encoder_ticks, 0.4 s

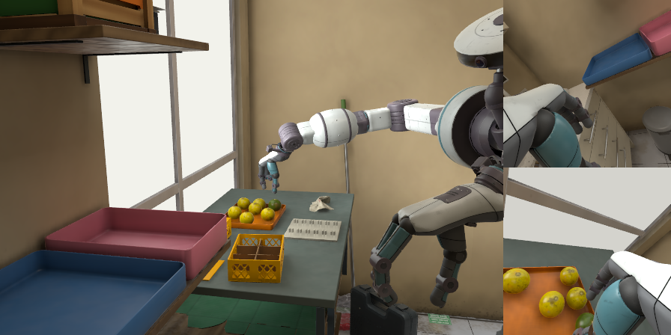R joints -31 90 51 95 51 -68 77, 629 -781 121, 1 -2 -100, 49 -87 3, 32, tips 21 21 153, 22 94 155, 9 54 93. L joints 132 106 -93 136 62 -62 44, 536 489 273, 21 3 -98, -97 -13 -21, 59, tips 21 -18 154, 34 -97 155, 9 -98 155. Torso joints 414. Base. Camera 788 1089 574, -5 -98 -19, -100 5 -2
1692,3073,2632,3131,2632,1271,2920,32,21,21,153,22,94,155,9,54,93,3548,3252,995,3600,2755,1347,2553,59,21,-18,154,34,-97,155,9,-98,155,414,0,0,2048

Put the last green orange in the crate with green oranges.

1657,3037,2642,3100,2622,1327,2885,32,21,21,153,22,95,155,9,54,93,3546,3251,992,3599,2751,1349,2555,60,21,-18,154,34,-98,155,9,-98,155,416,0,0,2048
